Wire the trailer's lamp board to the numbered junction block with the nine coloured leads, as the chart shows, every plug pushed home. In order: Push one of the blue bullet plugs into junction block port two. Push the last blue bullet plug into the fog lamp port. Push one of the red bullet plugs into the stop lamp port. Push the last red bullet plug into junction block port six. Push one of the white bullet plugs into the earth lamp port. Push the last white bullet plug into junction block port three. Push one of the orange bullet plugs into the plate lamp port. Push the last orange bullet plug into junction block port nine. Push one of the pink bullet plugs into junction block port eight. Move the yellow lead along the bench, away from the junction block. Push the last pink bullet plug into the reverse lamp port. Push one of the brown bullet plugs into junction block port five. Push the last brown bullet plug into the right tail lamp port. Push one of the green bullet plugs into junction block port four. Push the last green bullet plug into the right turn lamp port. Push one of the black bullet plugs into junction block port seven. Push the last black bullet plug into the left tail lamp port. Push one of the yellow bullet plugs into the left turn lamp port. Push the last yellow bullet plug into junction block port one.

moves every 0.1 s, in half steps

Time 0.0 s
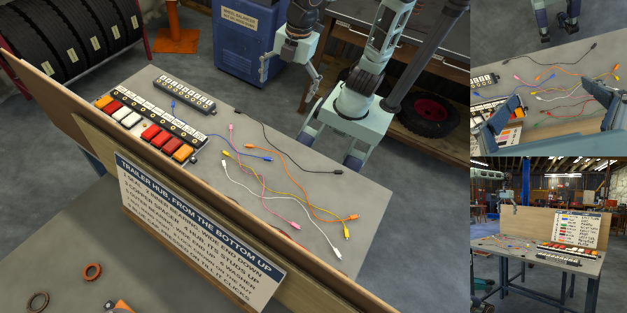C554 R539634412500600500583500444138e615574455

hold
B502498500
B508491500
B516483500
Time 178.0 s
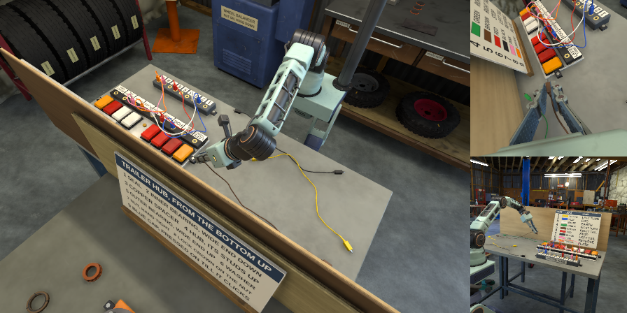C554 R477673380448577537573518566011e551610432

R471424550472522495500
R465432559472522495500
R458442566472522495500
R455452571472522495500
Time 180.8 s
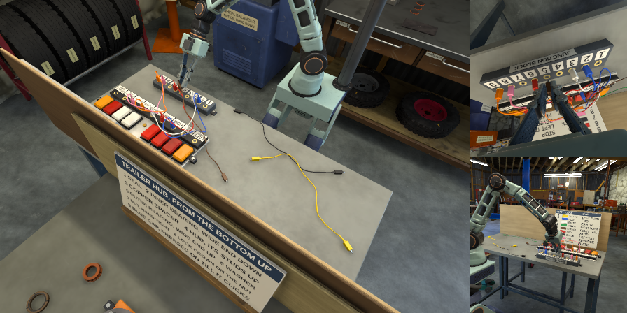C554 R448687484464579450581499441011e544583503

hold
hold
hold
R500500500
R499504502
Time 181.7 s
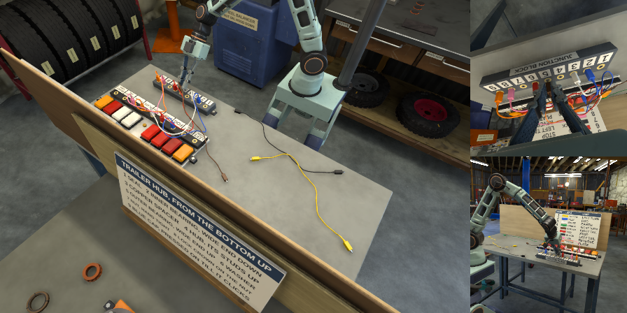C554 R448690484463579450581501441011e543583503

R500510500501500498500
R502512501
R503516499502500497500
R503518502
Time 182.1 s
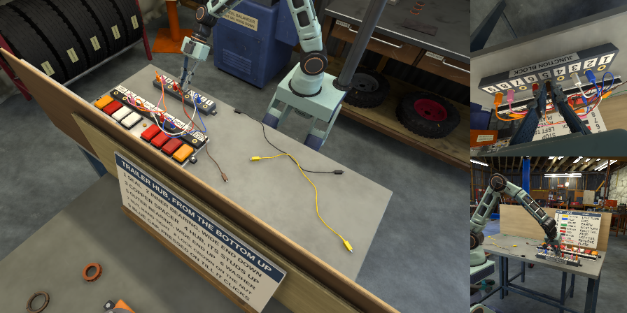C554 R448691484463578450581500441011e542583504

R503522502503500495500
R505524503
R506526502504500493500
R508526503
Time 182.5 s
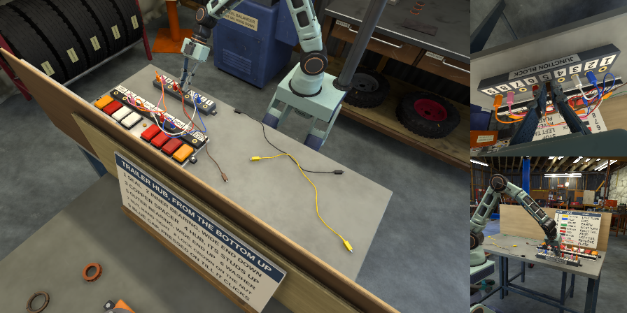C554 R448692484463578450581500441011e541584504

R508532503506500492500
R508536503507500490500
R511540502
R511546502507500490500
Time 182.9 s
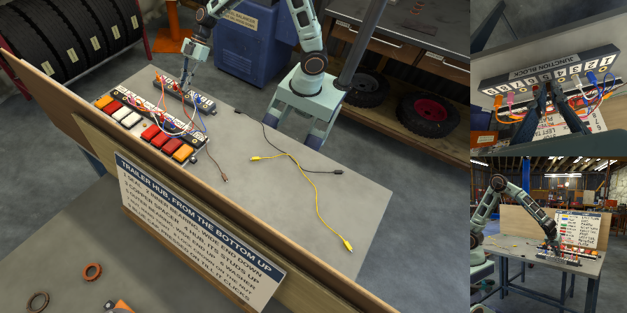C554 R448692484463579450581500441011e541584504

R497504501500500500500
hold
hold
hold
hold
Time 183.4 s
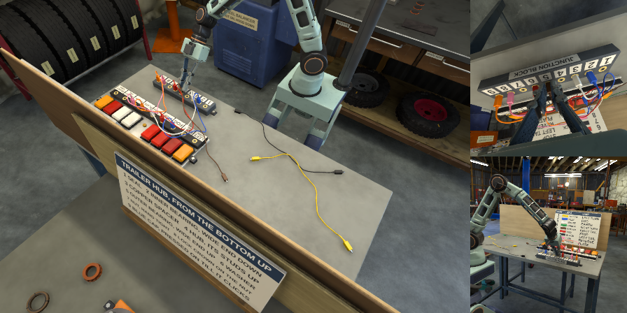C554 R448692484464578450581500441011e542584504

hold
R497498501
R497494501
hold
hold
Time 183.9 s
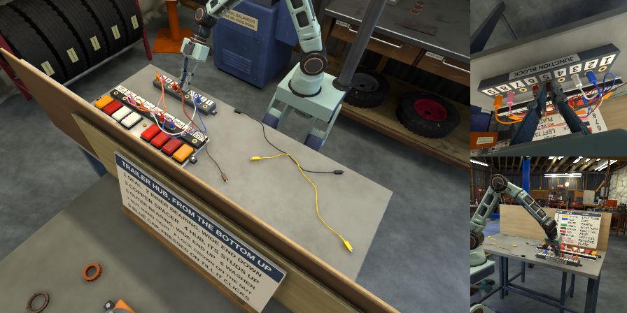C554 R448692484464579450581499441011e542584504

R500500500500500500500
hold
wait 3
R500500500500500500510
hold
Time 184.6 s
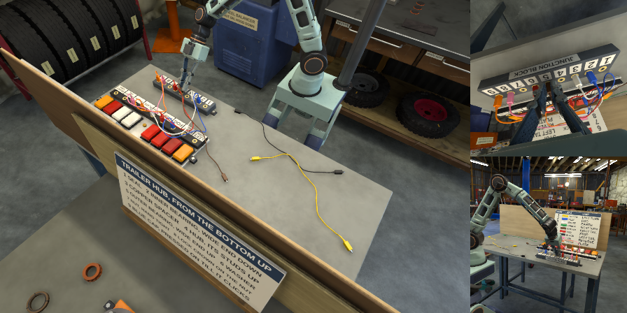C554 R448692484464579450581499441012e541584504

hold
hold
hold
hold
R504476508499500502506
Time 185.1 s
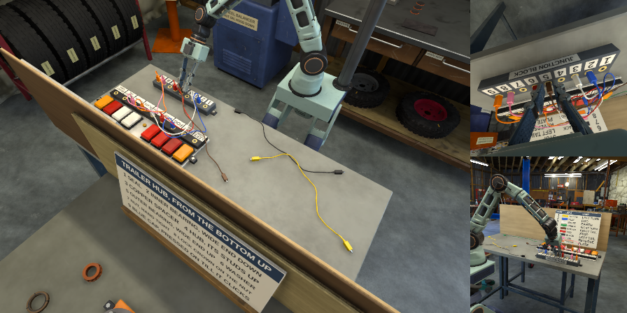C554 R448692484464579450581499441022e542584504

R508450513500502500500
R512432518499506494500
R512428518499510487500
R513428516499516480500
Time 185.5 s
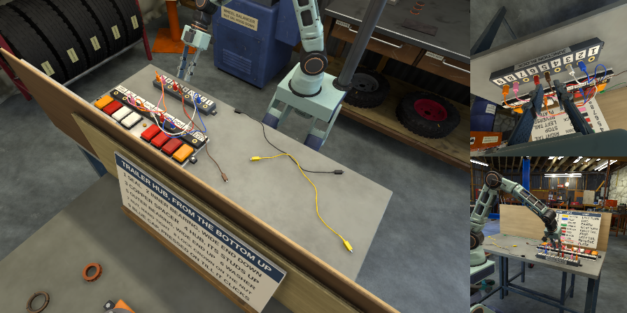C554 R451678488466580451578496438028e549580502

R514426507498522474500
R514426490497524472500
R511432473497524472500
R508442452496526471500
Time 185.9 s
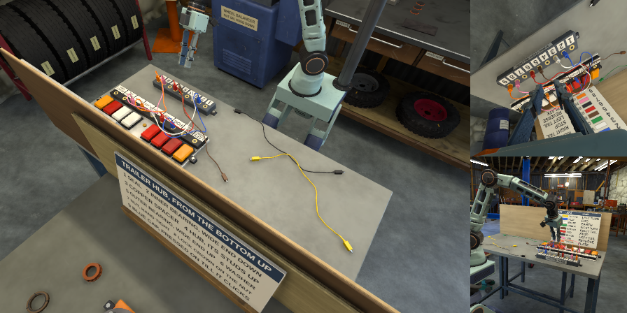C554 R454662486474586455564480425028e554578500

R505456438497524472500
R500466428497524472500
R498474424496524471500
R499482422496524471500
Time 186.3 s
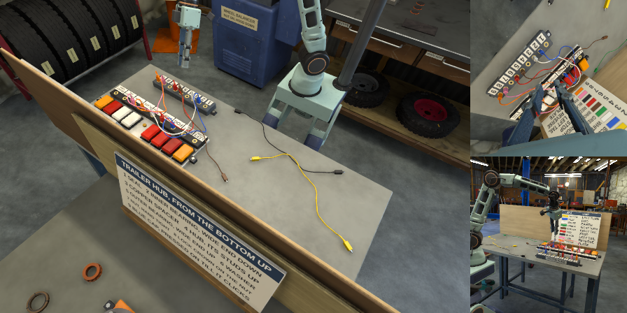C554 R454654471486589457543467416028e551579495

R499486422497524472500
R499488422496524473500
R499490422496524473500
R502492422496524473500
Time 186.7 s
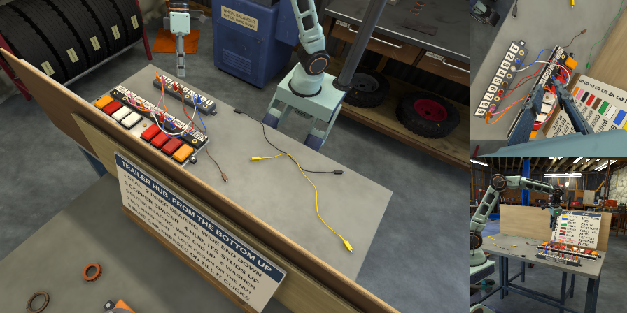C554 R454651454497591458519459411028e544583490

R505496421496524473500
R508500421497526472500
R511504423497524472500
R516510426496524473500
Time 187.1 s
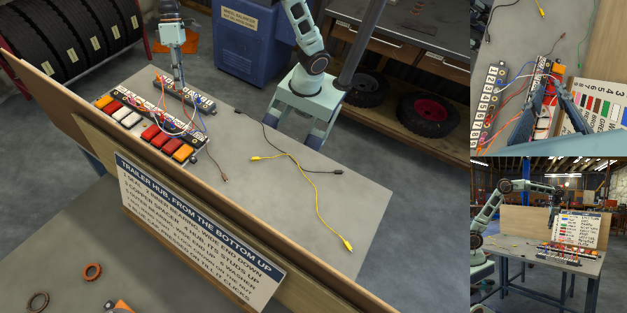C554 R456651437509589456492456410028e536588483

R521514430496524473500
R528520430495524472500
R532526435495524472500
R538532441497526472500
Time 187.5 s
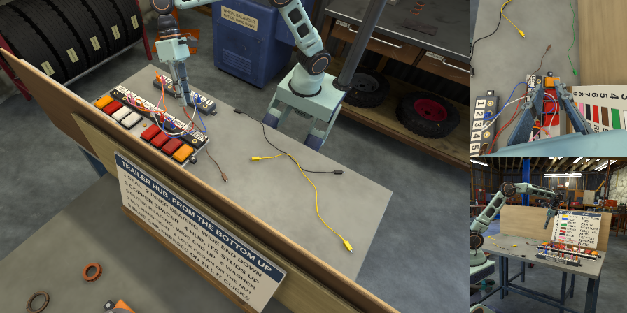C554 R462655421519585451467458415028e533591478

R540536448497524472500
R544540453496524473500
R546544456496524473500
R546544456496524473500
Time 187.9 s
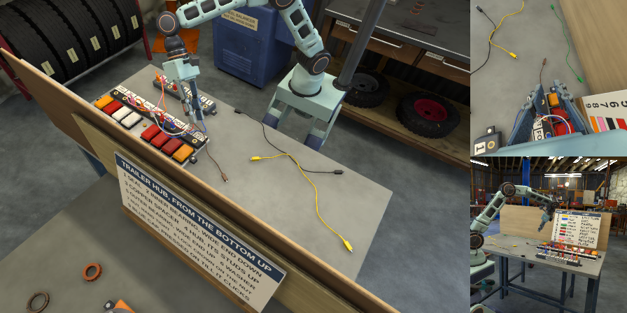C554 R472664411527579445444466424028e534591476

R544548457497524472500
R541552458497524472500
R538554458497524472500
R532556459497524472500
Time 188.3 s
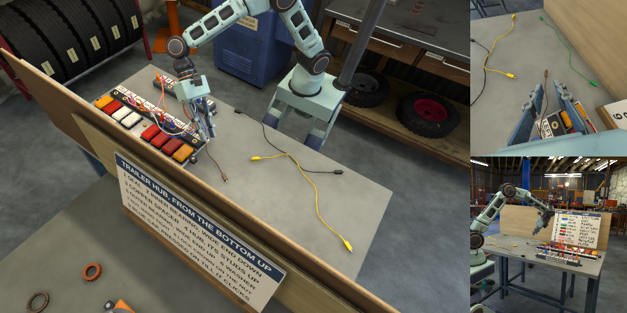C554 R481675401532572438425479437028e534592473

R528560459499524473500
R523560462498522474500
R518556466498520477500
R512546475498516482500
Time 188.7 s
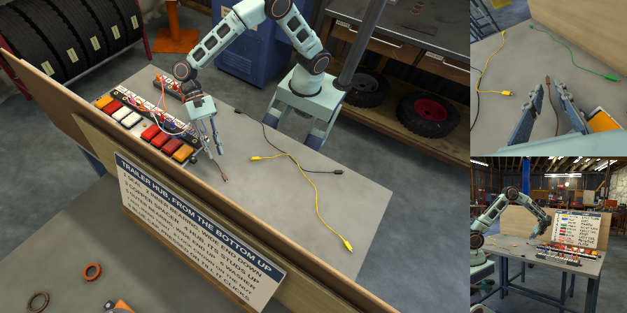C554 R486688393535564432413495451028e529597470

R509534480498510489500
R505520489
R502506497500502500500
hold
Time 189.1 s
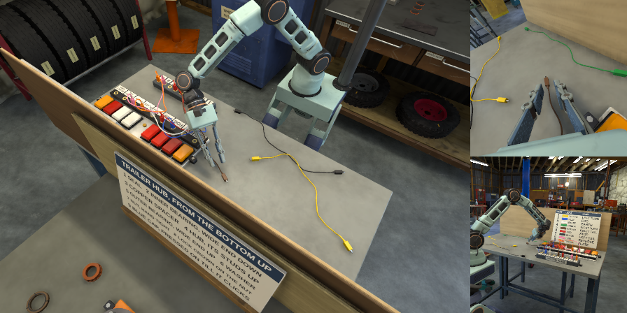C554 R487693390535562429411499455028e528599468

hold
R507510490500498500500
R513518480
R514522476500496500500
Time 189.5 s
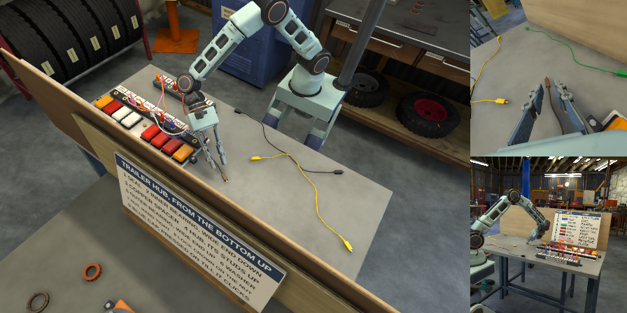C554 R489695388535562430411499455028e527599467

R516522477
R513520480500498500500
R514518483500498500500
R509514487500498500500
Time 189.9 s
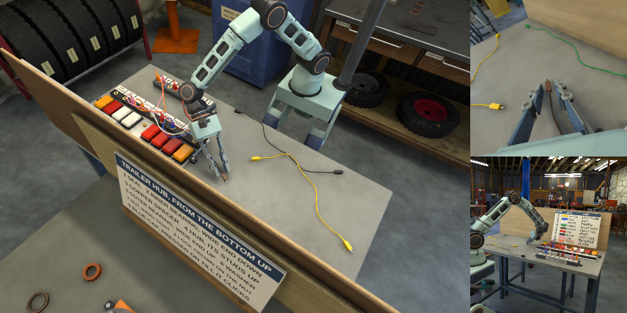C554 R492699383537562430412500453028e526602464

R507508490
hold
hold
hold
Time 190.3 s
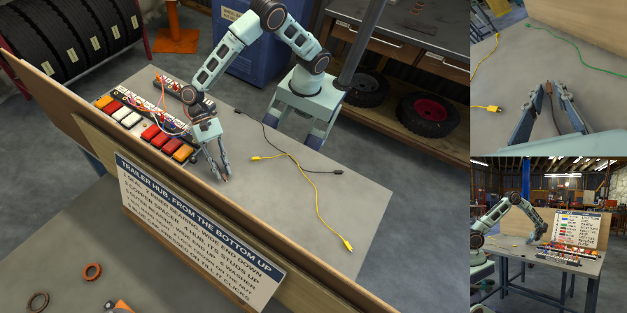C554 R493700382537561431412500452028e526602464

R500500500500500500472
hold
hold
hold
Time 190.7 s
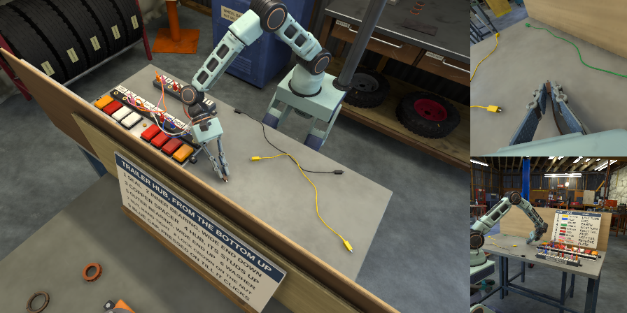C554 R493700382538561431412500452012e526602464

hold
hold
hold
hold
R494478506501496503500
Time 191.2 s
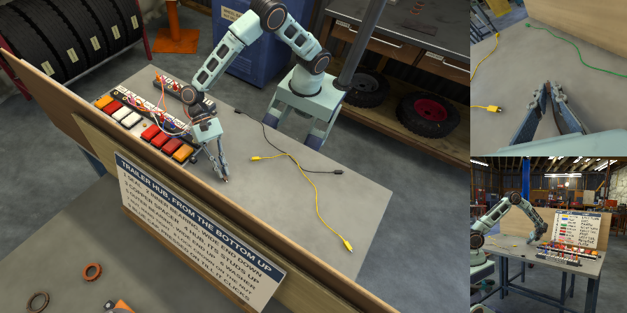C554 R493700382538561431412500452011e526602464

R488456511500492507500
R483436515500488514500
R480424515501482520500
R478414519502478526500
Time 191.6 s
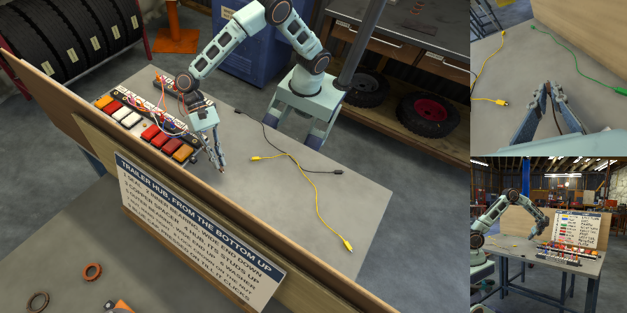C554 R489687385537566434417491444011e530597466

R474412524503476528500
R470414533501476527500
R468422541502476526500
R461430554501476527500
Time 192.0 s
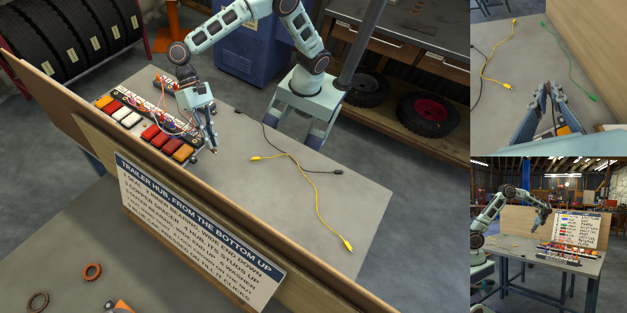C554 R483669392533574442432476430011e535592470

R457440563501476527500
R456452569501476527500
R455460571503476528500
R455466573504478527500
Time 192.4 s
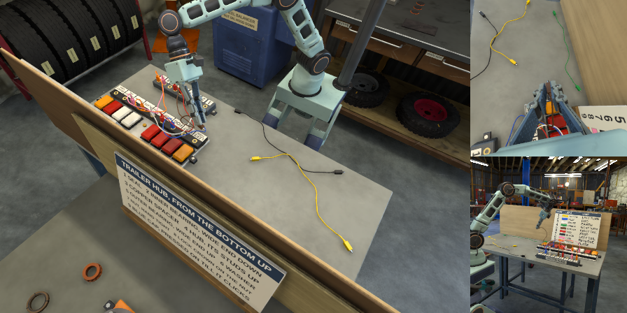C554 R473657407526581448453464419011e536590475

R453472577502478526500
R455478578501476527500
R452480581503476528500
R453484580503478528500
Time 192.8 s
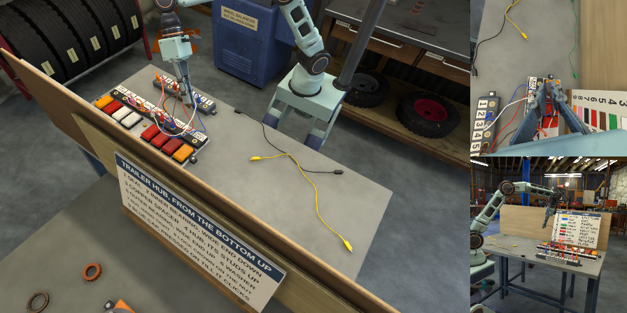C554 R463651425517587453477458413011e535589480

R452488578503476528500
R448490576501476527500
R445494574502478526500
R442498572503478528500
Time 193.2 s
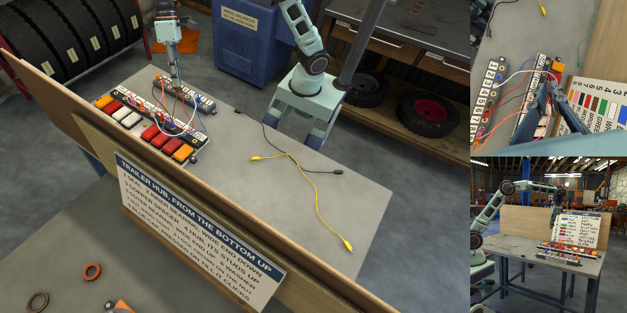C554 R451649442507590456502456410011e533589485

R437498571503476528500
R436504566503476528500
R430510564503478528500
R426514556501478530500
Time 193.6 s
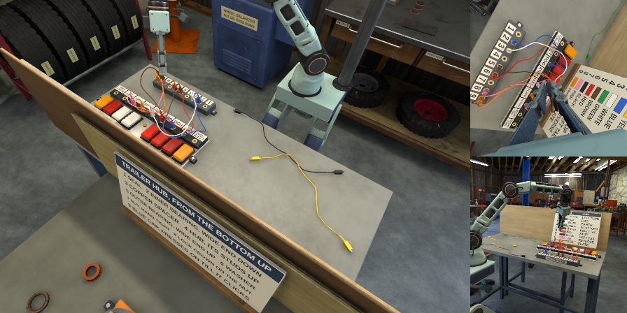C554 R437650457495591458527461412011e528592490

R422520551501476530500
R420526543503478528500
R418532536503478528500
R418538529501476530500
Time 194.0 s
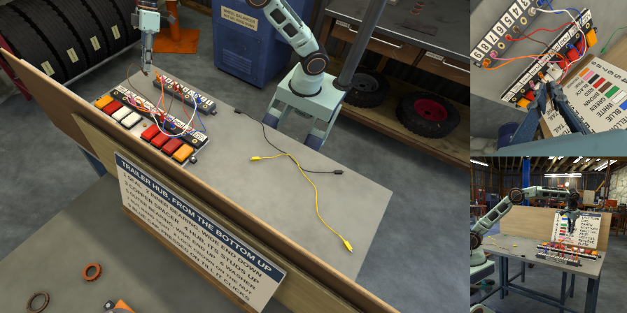C554 R419655467483589457550471419011e518601495

R420540526500478529500
R420546526501478530500
R422552522501478530500
R429562520501476530500
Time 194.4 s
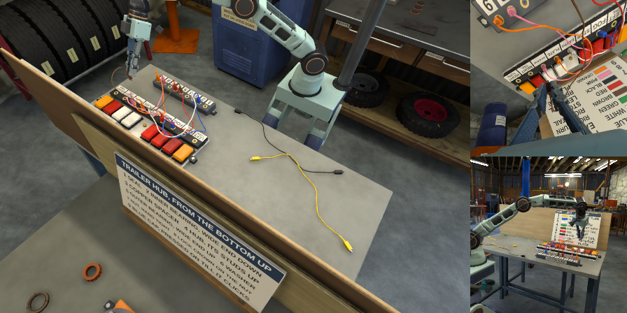C554 R402666472472585454569484429011e509612500

R441572516501478527500
R458574508500482524500
R474570502501486520500
R486556500500492510500
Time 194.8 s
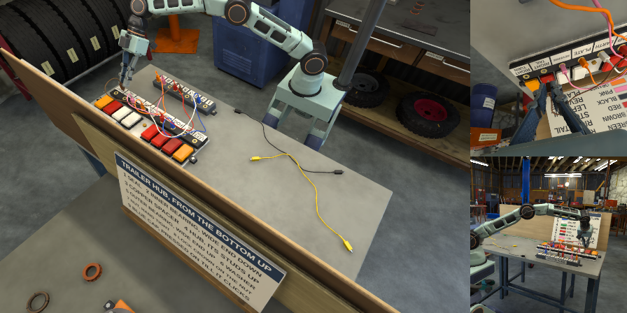C554 R392681475465579450580498441011e504620505

R491542499501498503500
R494522498
R499508497
hold
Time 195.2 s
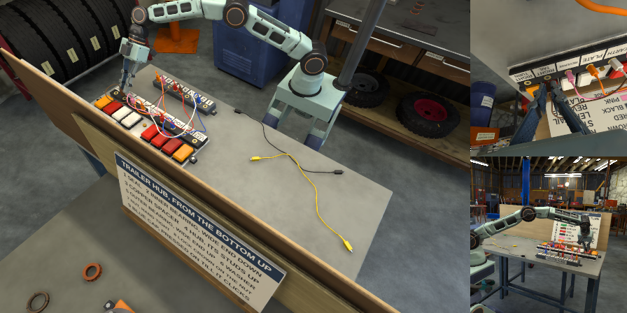C554 R390687475464579450581500441011e503623505

hold
hold
R502504501
R502508501
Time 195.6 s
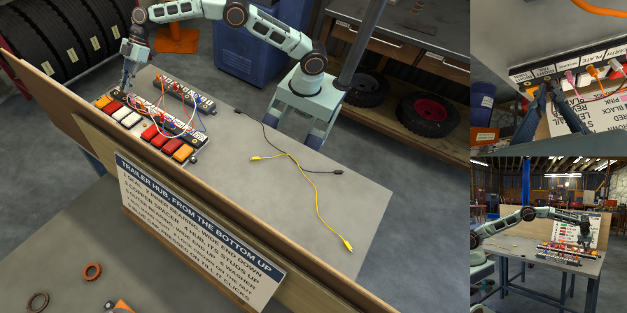C554 R391688475464579450581500441011e503622505

R502510501
R500510500
R500510500
R500512500
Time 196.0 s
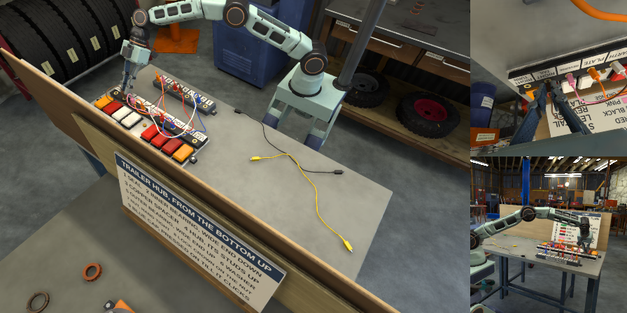C554 R391690475464578450581500441011e503623505

R502514501501500498500
R502518501
R504520501502500497500
R504524501503500495500
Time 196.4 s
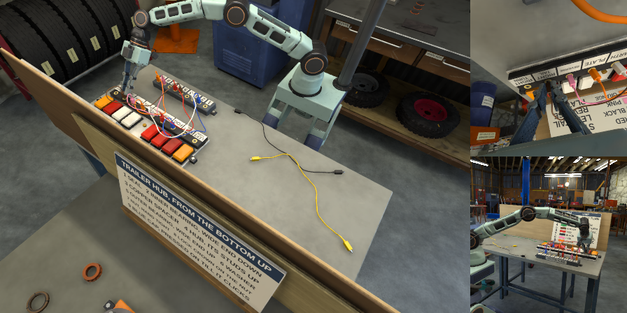C554 R390690475463578450581500441011e503622505

R506528502504500493500
R508532503506500492500
R508536503
R509540501504498491500
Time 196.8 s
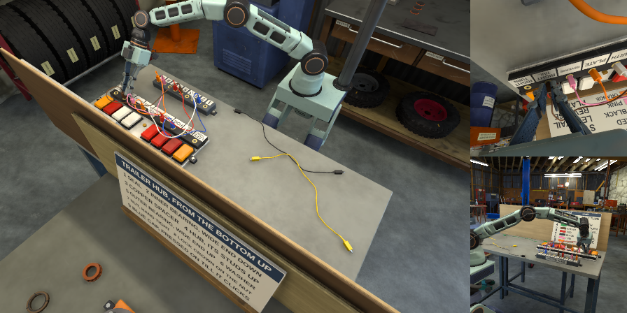C554 R391691475463578450580500441011e503622505

R511544502505498489500
R511548502
R511546502507498490500
R512550501508498488500
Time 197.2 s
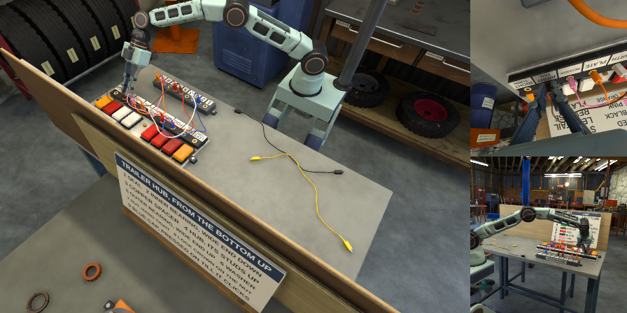C554 R391692475464579450581500441011e502623505

R513556502
R513560502507498486500
R515566503
R496506499500500500500
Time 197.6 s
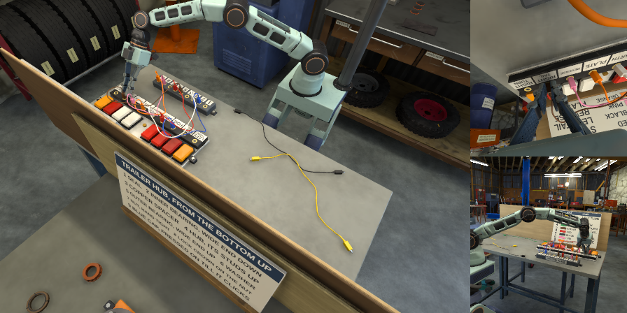C554 R391692475464579450580500441011e502624505

hold
hold
hold
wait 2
R496502499
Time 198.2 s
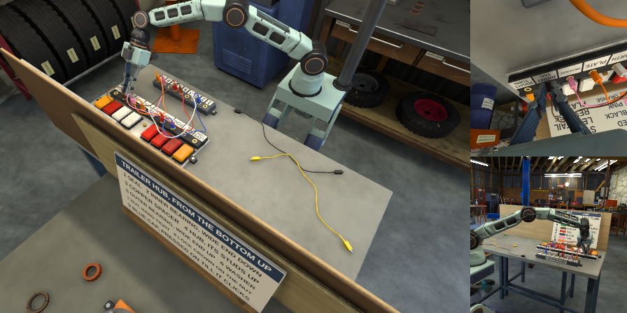C554 R391692475464579450581499441011e502623505

R496500499
hold
hold
R500500500500500500500
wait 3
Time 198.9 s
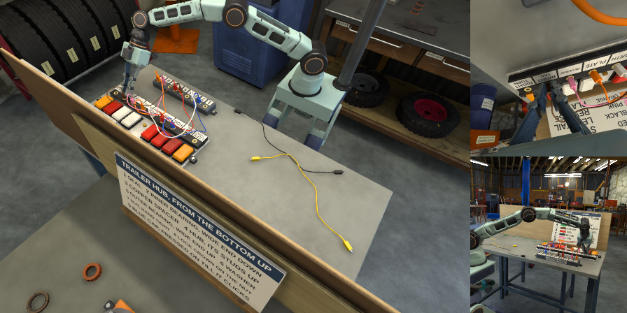C554 R391692475465579450581499441011e502624505

R500500500500500500516
hold
hold
hold
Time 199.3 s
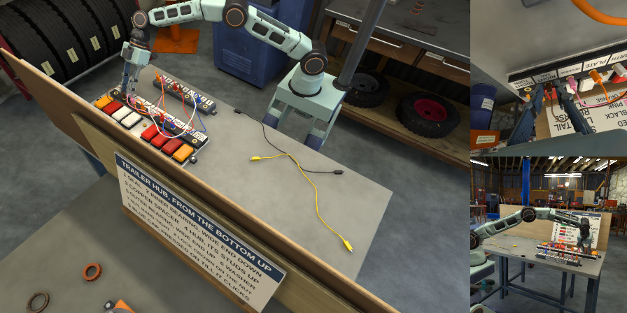C554 R391692475465579450581499441028e502624505

hold
hold
R503478507500500500492
R507452512502500501500
R512432518507494504500
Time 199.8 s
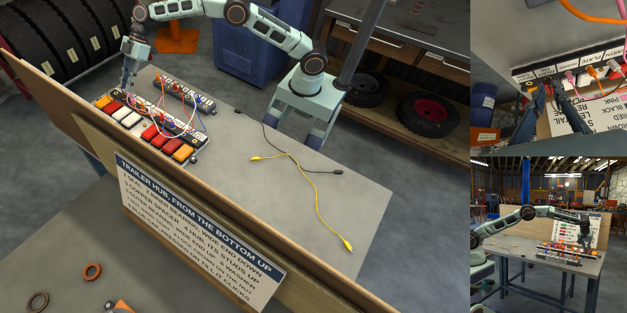C554 R392685477464579451581500441020e503621505

R517426518513488506500
R520418516519482508500
R524418507524476511500
R529424489527476511500
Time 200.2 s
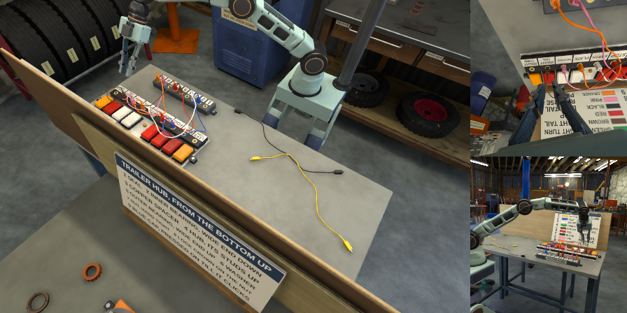C554 R396667479465584458588515455020e508613504

R535430470527476511500
R539444449527474511500
R540458438527474511500
R541466429527476511500
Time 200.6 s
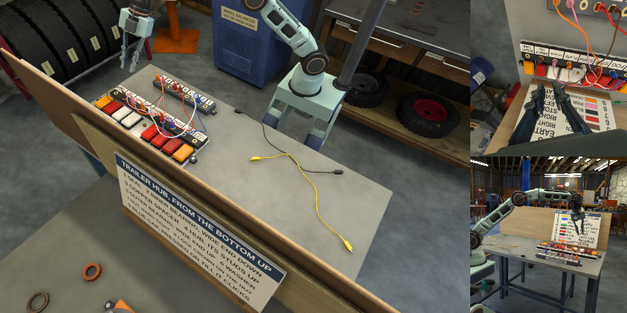C554 R405655467464588469593530477020e516603495

R540474426525476512500
R540482423525474512500
R539486420527474511500
R537492421525476510500
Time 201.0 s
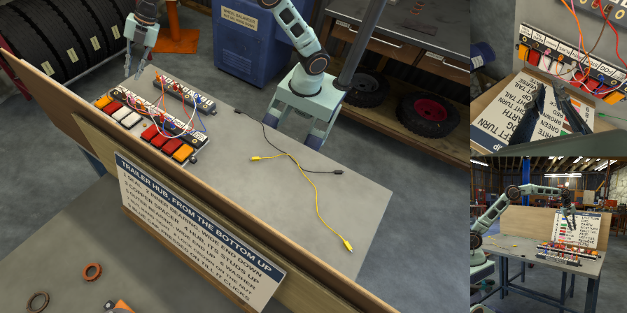C554 R414651450461590480591540502020e526595485

R537496421525476510500
R540500419525476512500
R539504420525476512500
R538508422525476510500
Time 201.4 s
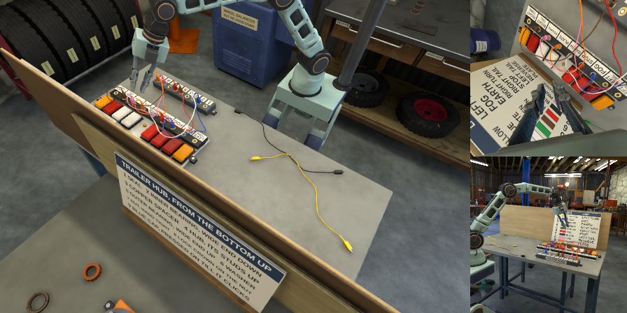C554 R423652433456589490585545527020e533591476

R538514422525476510500
R538516422525476512500
R538518422525474512500
R537524424525474512500
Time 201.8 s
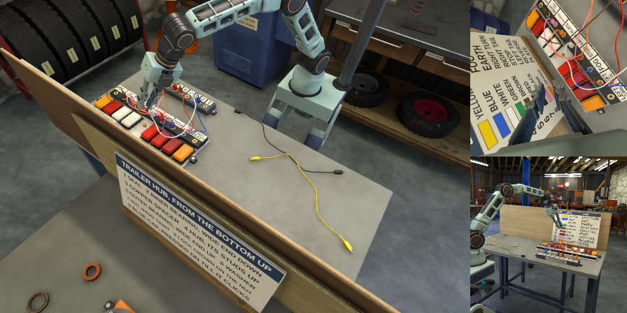C554 R431656415449586498573545552020e539591467

R537530424527476511500
R539532425527476511500
R538536426525474512500
R537538428525474512500
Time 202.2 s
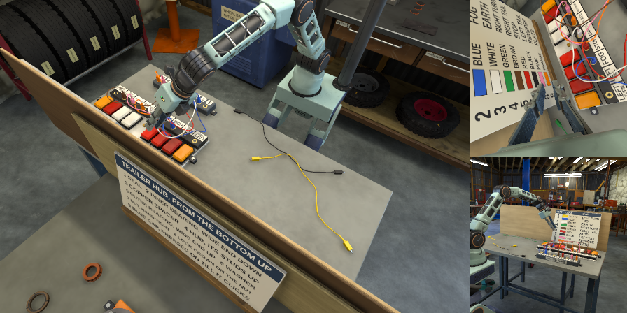C554 R439663399441581504557538573020e543594457

R537540428525476512500
R535542430524476511500
R536542433525476510500
R536544433527476511500
